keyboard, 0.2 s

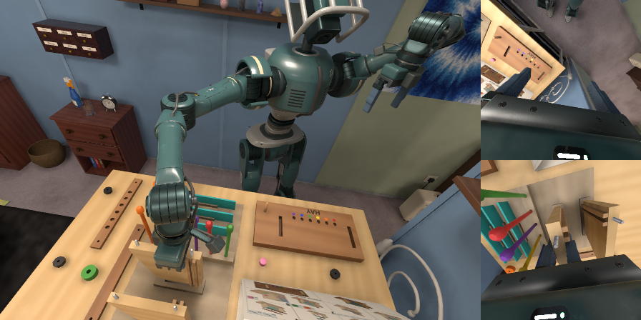R -88 519 207, 0 100 -2, -12 -2 -99, 18. L 462 303 601, 0 100 0, 93 0 37, 110. Base. Camera 719, 6 69 72, 100 -9 0

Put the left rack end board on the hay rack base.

R> d26 r32 w2 k1 q2 x17
